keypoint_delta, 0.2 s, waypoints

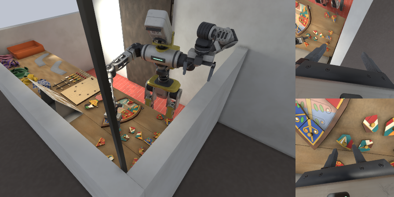R -240 882 717, 0 100 0, 95 0 -30, 46. L 235 421 653, 0 100 0, 87 0 -49, 110. Base. Camera 960, -1 66 75, 100 1 0

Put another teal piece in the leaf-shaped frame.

R499505497499500499499500499 L500500500 B500500500
